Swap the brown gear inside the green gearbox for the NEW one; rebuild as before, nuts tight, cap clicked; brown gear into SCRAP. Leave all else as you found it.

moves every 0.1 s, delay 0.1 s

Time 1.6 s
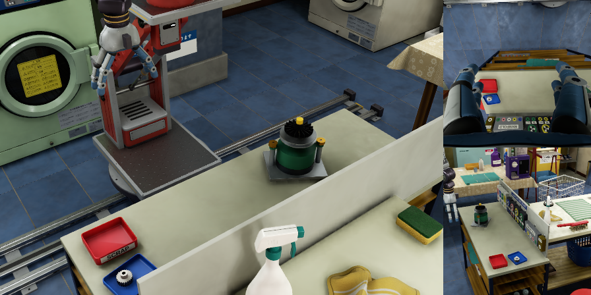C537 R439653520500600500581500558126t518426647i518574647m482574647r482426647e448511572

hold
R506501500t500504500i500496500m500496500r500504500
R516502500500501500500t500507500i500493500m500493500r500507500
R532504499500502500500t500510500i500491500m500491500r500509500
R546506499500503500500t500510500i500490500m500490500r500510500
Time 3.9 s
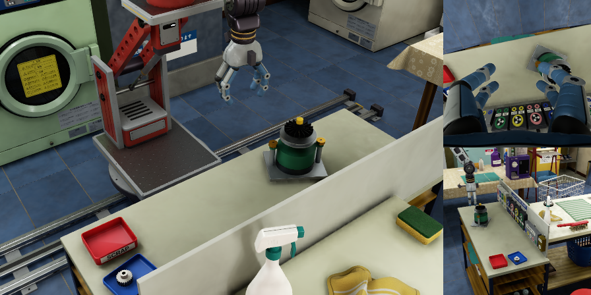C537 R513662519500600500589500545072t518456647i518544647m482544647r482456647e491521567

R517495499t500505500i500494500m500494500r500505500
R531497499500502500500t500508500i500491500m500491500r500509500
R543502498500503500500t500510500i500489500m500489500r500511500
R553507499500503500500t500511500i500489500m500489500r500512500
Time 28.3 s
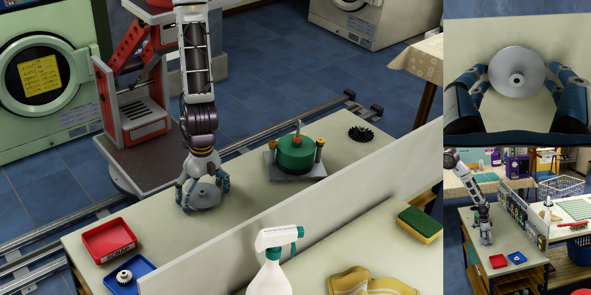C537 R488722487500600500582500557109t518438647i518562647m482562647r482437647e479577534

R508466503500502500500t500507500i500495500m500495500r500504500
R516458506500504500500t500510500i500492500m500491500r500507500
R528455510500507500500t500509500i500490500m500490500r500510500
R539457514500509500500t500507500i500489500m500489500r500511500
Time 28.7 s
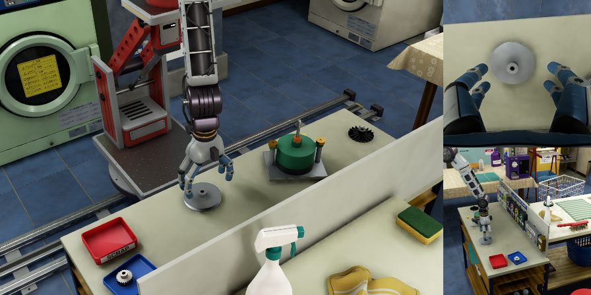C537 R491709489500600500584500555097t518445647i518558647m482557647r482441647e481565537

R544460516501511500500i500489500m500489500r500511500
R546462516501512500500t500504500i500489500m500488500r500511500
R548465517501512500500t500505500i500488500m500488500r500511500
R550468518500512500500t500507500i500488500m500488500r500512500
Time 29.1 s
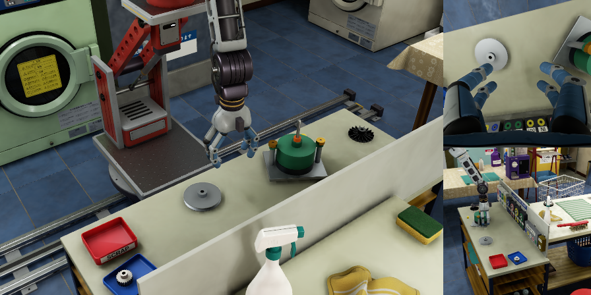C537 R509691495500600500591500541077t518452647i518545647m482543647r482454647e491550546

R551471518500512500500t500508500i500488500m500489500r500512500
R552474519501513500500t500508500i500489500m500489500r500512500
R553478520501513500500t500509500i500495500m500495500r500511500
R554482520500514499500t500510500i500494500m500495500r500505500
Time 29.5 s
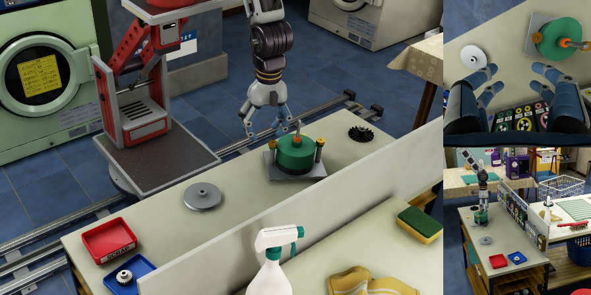C537 R531678503499600500597501524054t518461647i518531647m482530647r482468647e503542556

R556489520500514499500t500510500i500495500m500497500r500504500
R555498521500514500500t500503499i500494499m500495499r500505499
R553513520500513500500t500511497i500482495m500482495r500518495
R546527518501512500500t500503500i500499500m500499500r500501500
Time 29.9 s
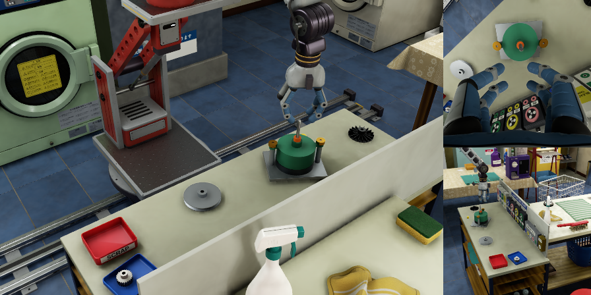C537 R554674512500600500600501503036t518472647i518525647m482525647r482476647e515542564

R534541512501508499500t500505500i500494499m500495499r500505499
R520545507500505499500t500498501i500508502m500508502r500491502
R509538503
R503525501
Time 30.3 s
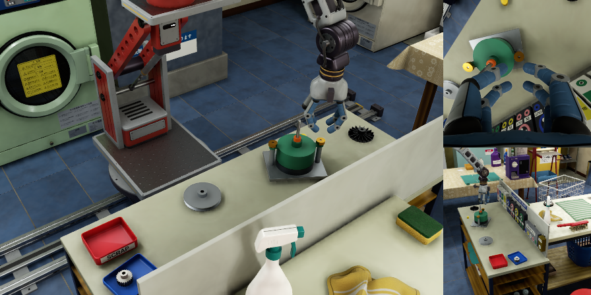C537 R569689517499600501600501490025t518477646i518518645m482518645r482482645e526556565

R501512500
R500504500
hold
hold
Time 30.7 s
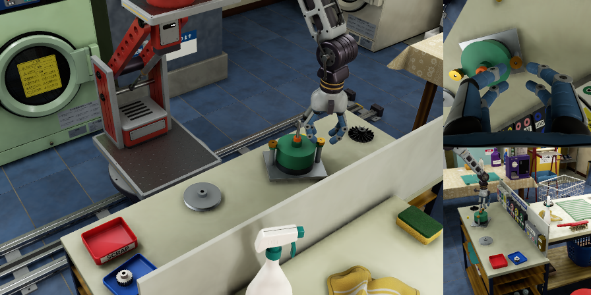C537 R570696518500600500599500490032t518476646i518524646m482523646r482476646e528561564

hold
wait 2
R499508500
R498516500500501500500
R499517500
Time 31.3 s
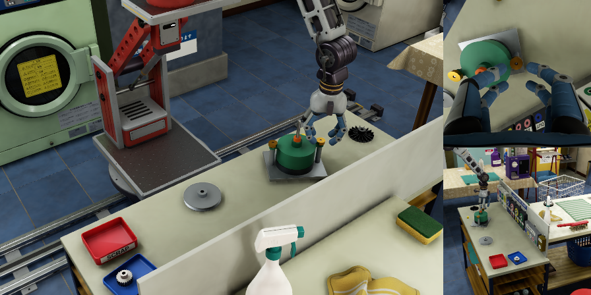C537 R570698518500600500599500490032t518476646i518524646m482524646r482476646e528562563

R499513500t500501500i500499500m500499500r500501500
R500507500t500504500i500495500m500496500r500505500
R500503500500499500500t500507500m500492500r500508500
Rt500509500i500495500m500496500r500504500
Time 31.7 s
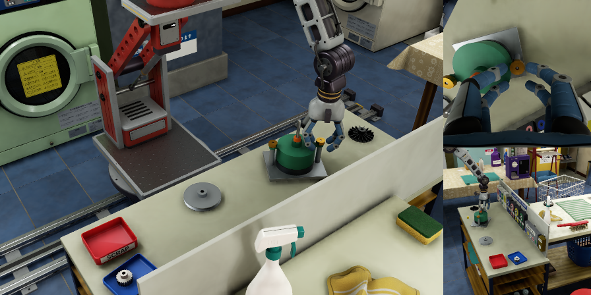C537 R569702518500600500599500489027t518478646i518521646m482521646r482478646e529566562

R500500500500501500500t500504500i500495500m500496500r500505500
Rt501500500i500498500m500499500r500501500
R500500500500500500500t500509496i500485494m500486495r500514495
Rt500519492i500473487m500475488r500525488
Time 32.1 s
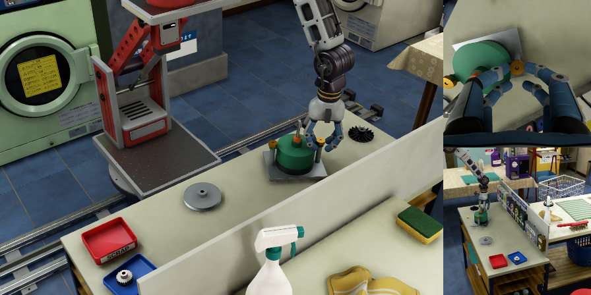C537 R569702518500600500599500489022t519481647i518519647m482517646r482483646e529566562

Rt500524488i500466481m500469483r500531483
Rm500479488r500521488
Rt500525488i500465482m500478488r500521488
R501499500500498500500t500524489m500479488
R502499500500490500500
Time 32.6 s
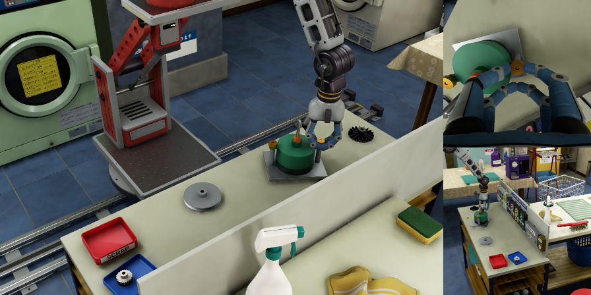C537 R569702518500600500599500489018t519484646i518518646m482505642r482495642e529566562

R503499500500479500500
R506499501500464500500
R508500502500452500500
R508500504500446500500
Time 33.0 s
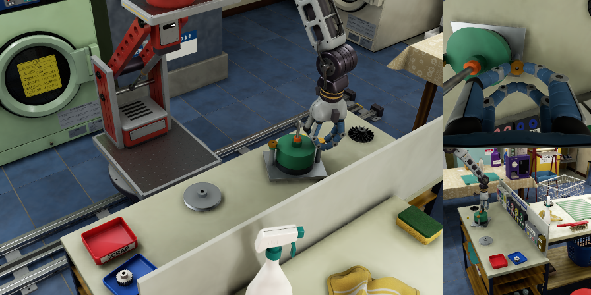C537 R571702518500600500596500529018t519483646i518518646m482505642r482495642e530567563

R507499505500444500500
R505500507500444500500
R504500508500444499500
R503500509500444500500
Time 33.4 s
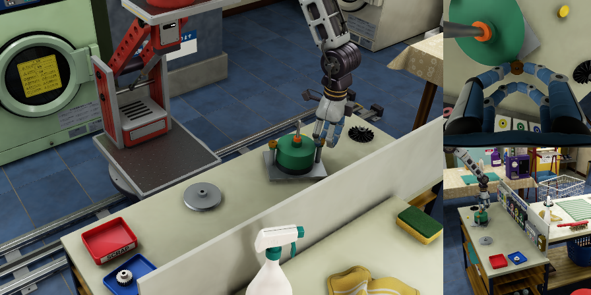C537 R574702520500600500544500590018t519483646i518517646m482505642r482495642e531567564

R501500509500444500500t500519492i500473488m500484491r500517491
R499500509500444500500t500507498i500490497m500494498r500506498
R497500508500448500500t499500500i500501500m500500501r500500501
R498500505500467500500t500499500m500501500r500500499
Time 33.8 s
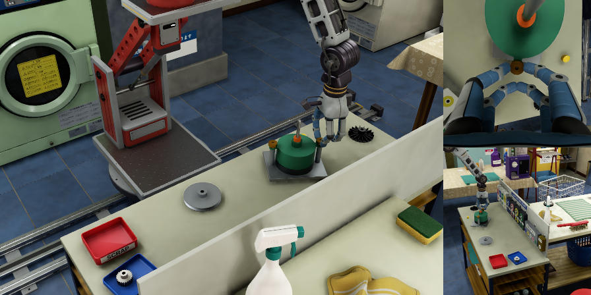C537 R574702524500600500464500593020t519482647i518518646m482505643r482494643e532566566

R499500501500492500500i500501500r500500499
R501500496500524500500t500500499m500500499r500500499
R502500493501548500500t500498500i500502500m500502500r500498500
R501500491501559500500t500496499i500505499m500508501r500492501
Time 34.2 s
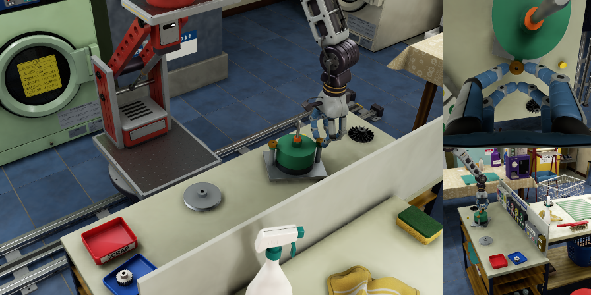C537 R574702524500600500469500595024t519480646i518520647m482507643r482492643e532565566

R499500491500560500500t500495500i500505500m500512503r500489503
R497500491500560500500t500498500i500502500m500512503r500489503
R496501492500561500500t500501500r500492502
R494500493500561500500m500505501r500495501
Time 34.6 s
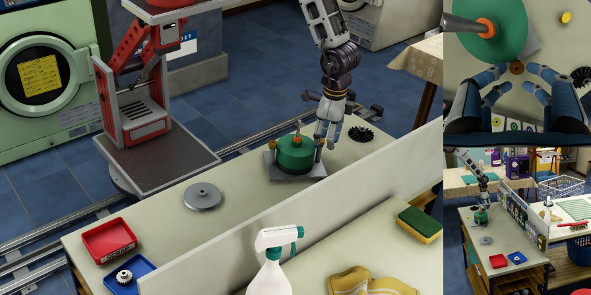C537 R573702520500600500555500584032t519476646i518524646m482519645r482481645e531567564

R493500495500560500500t500501500i500499500m500500501r500500501
R492500496500560500500t500504500i500496500m500497501r500503501
R492500498500557500500
R494500500500536500500t500504500i500496500m500495500r500504500
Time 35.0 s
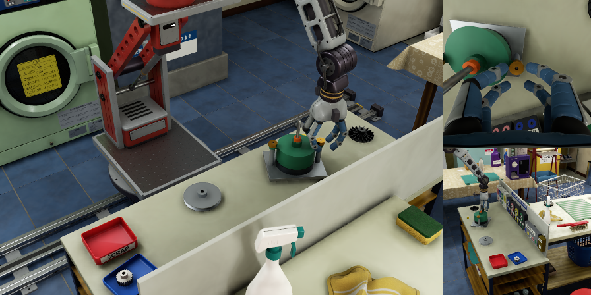C537 R571702518500600500599500511026t519479646i518522646m482519647r482480647e530567563

R498500500500508500500t500504500i500496500m500495500r500505500
R504500500500476500500t500504500i500501500
R508500501500453500500t500508497i500488496m500489495r500511496
R509500503500442500500t500516493i500474489m500477489r500522489
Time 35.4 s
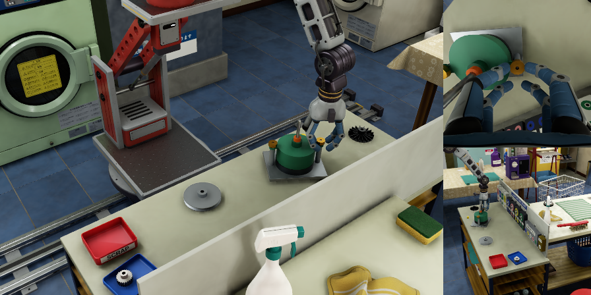C537 R571702518500600500599500514022t519482647i518520647m482514647r482486646e529566562

R508500505500440500500t500524488i500465482m500470482r500530482
R507500507500439500500i500467482m500478486r500522486
R505500508500439500500t500525488i500466482m500477486r500523486
R503499509500439500500m500478487r500523487
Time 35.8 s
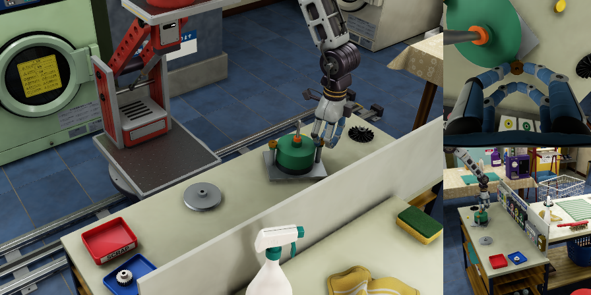C537 R574702520500600500551500586018t519483646i518517646m482504642r482494642e531567564

R501499509500439500500t500519492i500473488m500483491r500518491
R499500509500440500500t500507498i500490497m500494497r500506497
R498500509500444500500t500499500i500500501m500500499r500500499
R498500506500465500500i500501500m500500499r500499500
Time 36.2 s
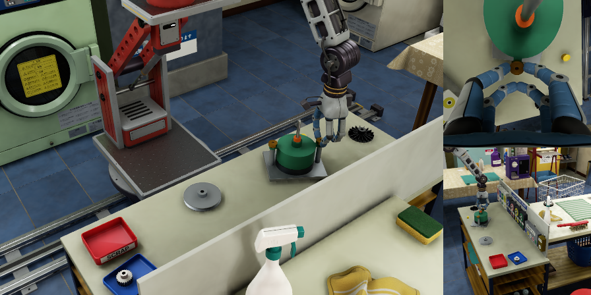C537 R574702524500600500466500594020t519482647i518518646m482505642r482494643e532566566

R499500501500492500500m500500499
R501500496500523500500t500500499i500501499m500501500r500499500
R502500493500547500500t500498499i500503499m500502500r500498499
R501500491500558500500t500497500i500504500m500503501r500497500
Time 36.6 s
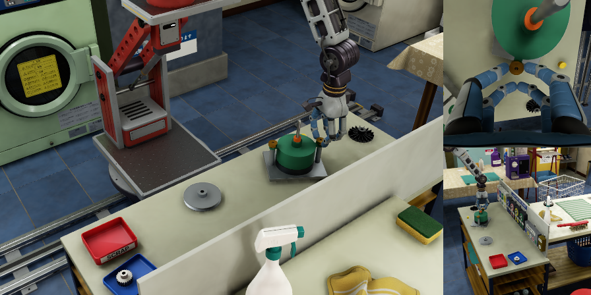C537 R574702524500600500469500595024t519480646i518520646m482507642r482492643e532565566

R499500491500561500500t500497500i500503500m500502500
R498500491500561500500t500499500m500507502r500493502
R496500492500561500500m500511503r500490503
R494500493500560500500m500511503r500490503
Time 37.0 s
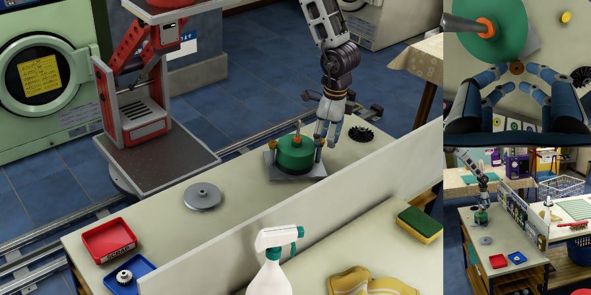C537 R574702520500600500555500584030t519477646i518523646m482512643r482487644e531567564

R493500495500560500500t500500501i500500501m500503503r500497503
R492500497500561500500t500504501i500496501m500498502r500502502
R491500498500557500500i500493501
R494500499500535500500t500506500i500495500m500496500r500505500
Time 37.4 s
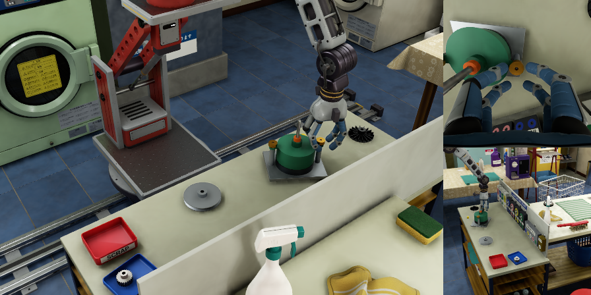C537 R571702518500600500599500510026t519479647i518521647m482517647r482482647e530567563

R499500500500508500500i500499499m500498499r500502499
R504500500500477500500t500510496i500486494m500486494r500514494
R507500501500453500500t500518492i500473488m500475488r500525488
R509500503500441500500t500523488i500466482m500471483r500529483
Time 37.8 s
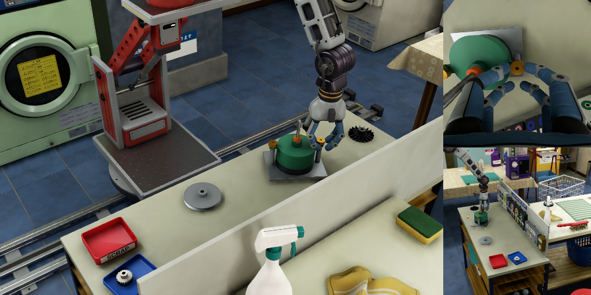C537 R570702518500600500599500514020t519483647i518519646m482508644r482491644e529566563

R508500505500439500500i500467483m500478487r500522487
R507500506500440500500i500468484m500479488r500521488
R506499508500440500500t499522490
R504499509500439500500i500467484r500522488
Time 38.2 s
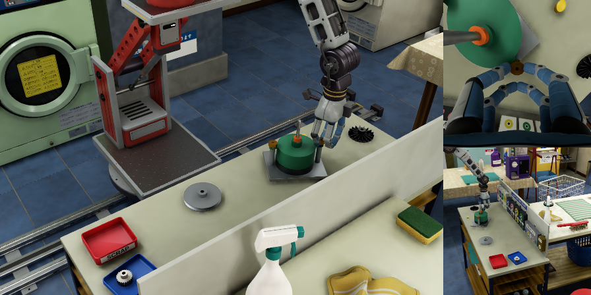C537 R574702520500600500552500586018t519483646i518518646m482505642r482495642e531567564

R502499510500439500500t500518493i500474489m500483491r500517491
R499499509500440500500t501506497i500491497m500494497r500506497
R498500508500444500500t501500500i500501500m500500499r500499500
R498500505500465500500m500501500
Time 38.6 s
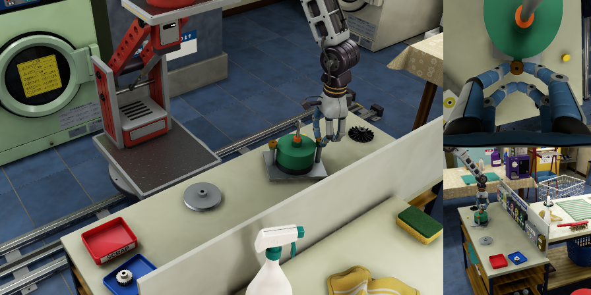C537 R574702524500600500466500594020t519482647i518518646m482506643r482494643e532566566

R499500501500491500500t500500499i500501500
R501500497500523500500r500500499
R502500493500548500500t500498500i500503500m500502500r500498500
R501500491500559500500t499496500i500505500m500508501r500492501
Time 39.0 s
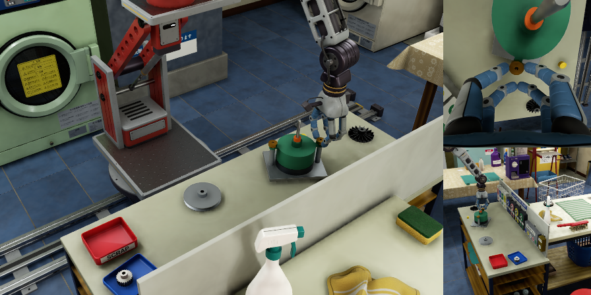C537 R574702524500600500469500595024t519480646i518520647m482507643r482492643e532565566

R499500491500560500500t499495500m500512503r500488503
R497500491500560500500t499497500i500502500m500512503r500489503
R496500492501561500500t500501500r500492502
R494500494501561500500i500499500m500505501r500495501
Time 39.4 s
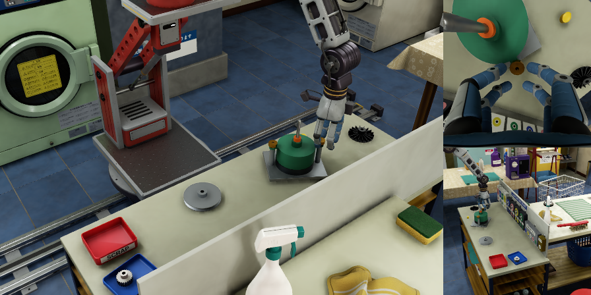C537 R573702520500600500555500584033t518476646i518524647m482519646r482481646e531567564

R493500495500560500500t500501500i500498500m500500501r500501501
R492500496500560500500t500503500i500495500m500496500r500504500
R491500498500557500500t500504500i500495500m500496500
R494500499500536500500t500504500i500495500m500495500r500505500
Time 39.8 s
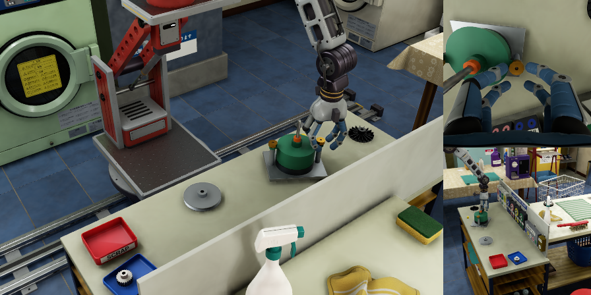C537 R571702518500600500599500511026t518479646i518521647m482519646r482481647e530567563

R498500500500513500500t500504500i500498500m500496500r500504500
Rt500502500i500500499
Rt500509497i500487495m500489495r500511495
Rt500517493i500473489m500477489r500523489
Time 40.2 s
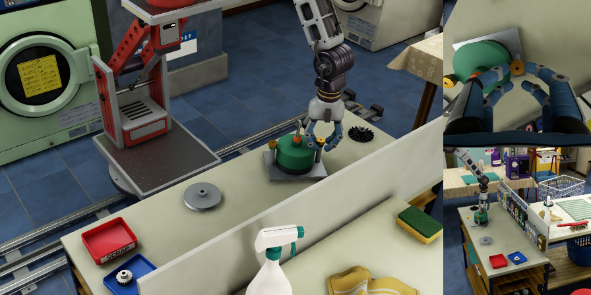C537 R569702518500600500599500489022t518481647i518520647m482514646r482486646e529566562

Rt500520491i500470486m500476487r500524487
R501500500500495500500t500517492i500474488m500485492r500514492
R504500501500474500500t500516493i500476490m500488494r500512494
R507500501500452500500t500515494i500478491m500489495r500510495
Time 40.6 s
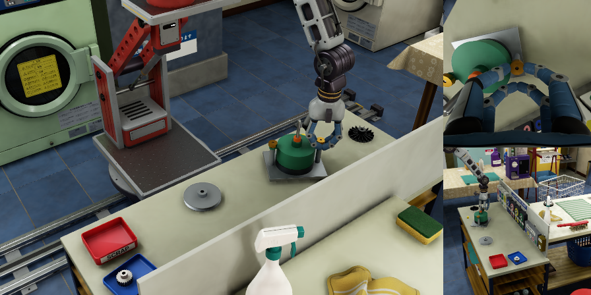C537 R570702518500600500600500496019t518483646i518518646m482505642r482495642e529566562

R508500503500442500500t500514494i500479491m500490495
R508500505500440500500m500491496r500509496
R507500506500440500500t500513495i500480492
R505500508500439500500m500492496r500508496
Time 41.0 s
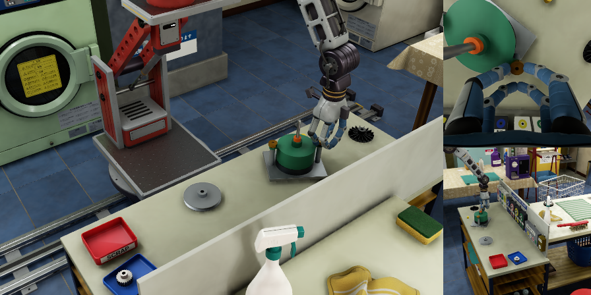C537 R573702519500600500569500572019t518483646i518518646m482506642r482494642e530567563

R503500509500439500500
R502500509500440500500t500510496i500485495m500494497r500506497
R499500509500440500500t500504499i500495499m500498499r500502499
R497500509500443500500t500500499i500501500m500501500r500499500
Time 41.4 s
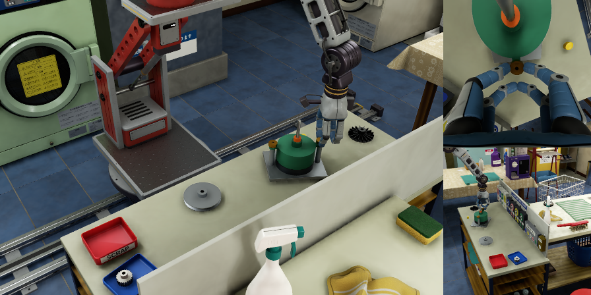C537 R574702523500600500487500599020t518482646i518518646m482506643r482494643e532566565

R498500505500464500500t500499500
R500500501500492500500i500501500
R501500496500524500500t500500499i500501500m500501500r500499500
R502500493500547500500t500498500i500503500m500503500r500497500
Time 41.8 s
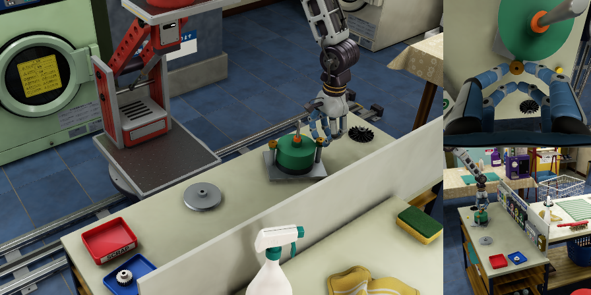C537 R574702524499600500453500588023t518480646i518520646m482507643r482493643e532565566

R501500491500558500500t500496500i500504500m500504500r500496500
R499500491500561500500t500497500m500503500r500497500
R497500491500561500500t500499500m500508502r500492502
R496500492500561500500i500499500m500510503r500490503
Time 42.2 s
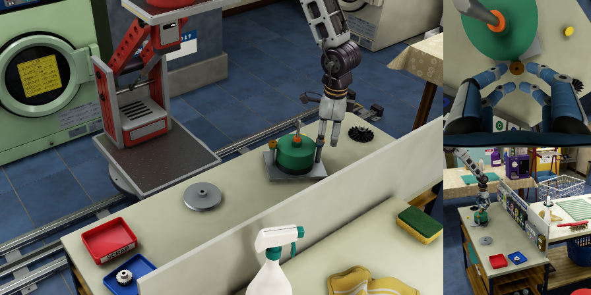C537 R574702521500600500535500594030t518477646i518523646m482511643r482489643e532567565

R494500493500560500500i500499500m500509503r500491503
R493500495500560500500m500502502r500498502
R492500497500561500500t500504500i500496500m500498501r500502501
R492500498500557500500i500495500m500496500r500504500
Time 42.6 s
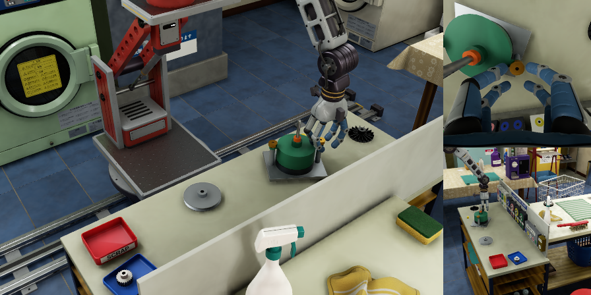C537 R571702518500600500595500532029t518477646i518522646m482519646r482481646e530567563

R494500499500535500500t500504500m500496500r500505500
R499500500500508500500t500504500i500495500m500497500
R504500501500477500500t500499500i500498499m500499500r500501500
R507500501500452500500t500505498i500491497m500493497r500506497
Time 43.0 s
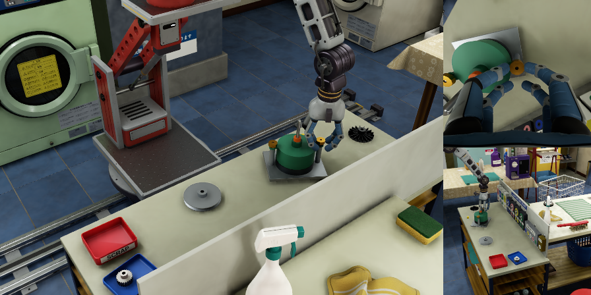C537 R570702518500600500600500496022t518481647i518519647m482515646r482485646e529566562

R508500503500441500500t500510496i500484494m500486494r500513494
R508500505500440500500t500514495i500480492m500483493r500517493
R507500506500440500500m500488495r500512495
R505500507500439500500t500514495i500480492r500510496
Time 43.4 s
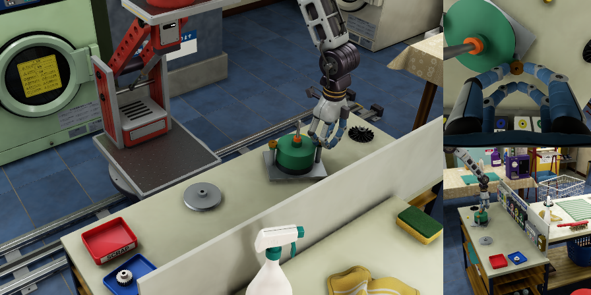C537 R573702519500600500569500572020t518482646i518518646m482506643r482494643e531567563

R503499509500439500500m500491496
R502500509500439500500t500510496i500484494m500493497r500507497
R499500509500439500500t500504499i500495499m500497499r500502499
R498500508500444499500t500500499i500501500m500500499r500499500
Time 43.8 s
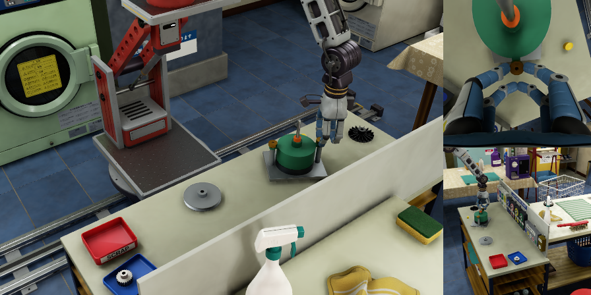C537 R574702523499600500486500599020t518482646i518518646m482506643r482494643e532566565

R498500505500465499500t500499500m500501500
R499500501500492500500i500501500r500499500
R501500497500523500500t500499500i500501500m500501500
R502500493500547500500t500497500i500503500m500503500r500497500
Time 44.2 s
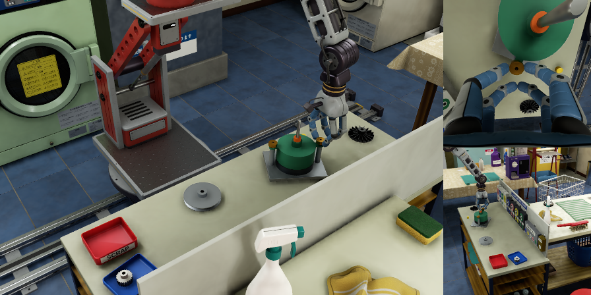C537 R574702524500600500453500588023t518480646i518520647m482508643r482492643e532565566

R501500491500558500500t500496500i500504500m500504500r500497500
R500500491500561500500i500502500m500503500r500497500
R498500491500561500500t500499500m500509502r500491502
R495500492500561500500t500501500m500510503r500490503
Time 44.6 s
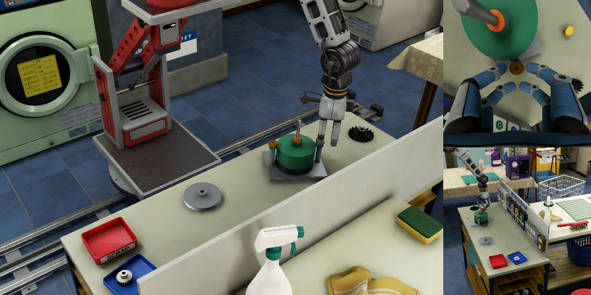C537 R574702521500600500535500594030t518476646i518523647m482511643r482489643e532566565

R493500493500560500500m500509503r500490503
R493500495500560500500i500498500m500502502r500498502
R492500497500561500500t500504500i500495500m500497501r500503501
R492500498501557500500t500504500i500495500r500505500
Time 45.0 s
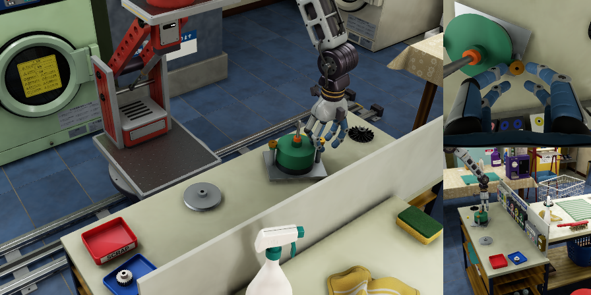C537 R571702518500600499598500521027t518478646i518521647m482519647r482481647e530566563

R494500499501535500500t500504500i500495500m500495500r500505500
R498500500500508500500t500504500i500500499
R504500501499477500500t500502499i500494498m500496498r500505498
R508500501500453500500t500507497i500485494m500489495r500511495
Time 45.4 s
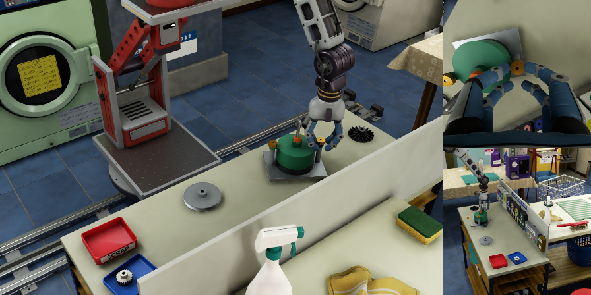C537 R570702518500600500600500496022t518482647i518520647m482515647r482486647e529566562

R509500503500441500500t500512495i500478491m500483492r500517492
R508500505500439500500t500513495
R506500506500439500500t500514495i500479492m500490496r500510496
R505500507500440500500i500480492
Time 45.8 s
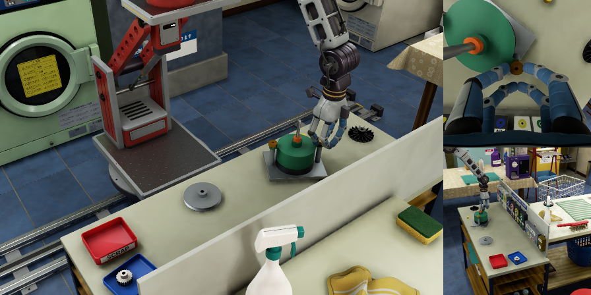C537 R573702519500600500569500572019t518482646i518517646m482506642r482494643e531567564

R503499508500440500500t500513495
R502500509500439500500t500510497i500484495m500493497r500507497
R499500509500439500500t500503499i500494499m500497499r500503499
R498500508500444500500t500500499i500501500m500500499r500499500
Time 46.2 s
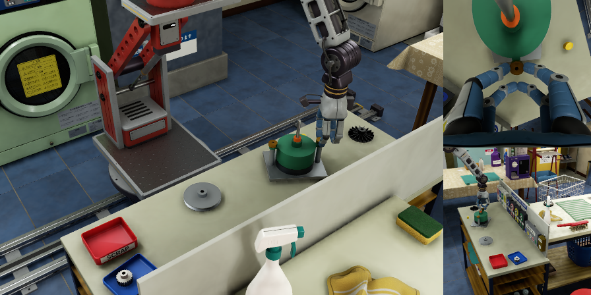C537 R574702523500600500487500599020t518482646i518518646m482506643r482494643e532566565

R498500505500465500500t500499500m500501500
R500500501500491500500
R501500497500523500500t500499500i500501500m500501500r500499500
R502500493500547500500t500498500i500503500m500503500r500497500
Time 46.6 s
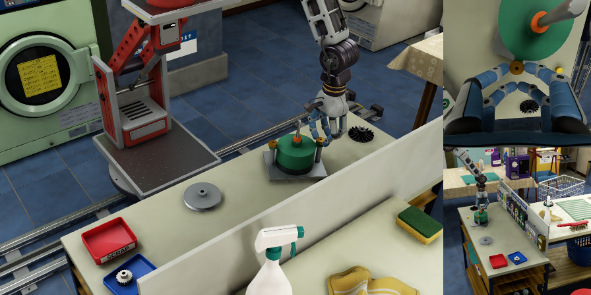C537 R574702524500600500453500588023t518480646i518519647m482508643r482493643e532565566

R501500491500559500500t500496500i500504500m500504500r500496500
R499500491500561500500m500503500
R497500491500560500500t500499500i500501500m500507502r500493502
R496500492500560500500t500501500m500509502r500490502
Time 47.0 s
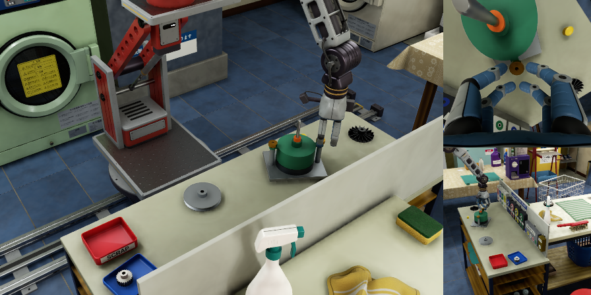C537 R574702521500600500535500594031t518476646i518523647m482511643r482489644e532566565

R494500494500561500500m500509502r500490502
R493500495500561500500i500498500m500502502r500499502
R492500496500560500500t500504500i500495500
R491500498500556500500t500504500i500495500m500497501
